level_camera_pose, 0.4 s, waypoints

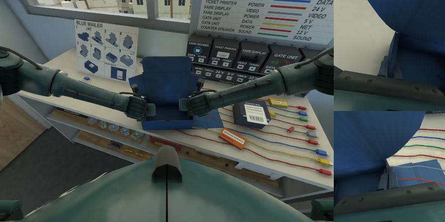R 105 460 431, -1 72 69, 100 0 1, 2. L -103 480 401, -2 81 58, 100 1 2, 9. Base. Head 0 50. Camera 1257, 0 76 65, 100 0 0
R526615358499572569600500501002 L474620350498581558600501502009 B500500500 E500500

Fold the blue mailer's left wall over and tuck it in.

R526616357499573568600500502025 L474620350498581559600501502000
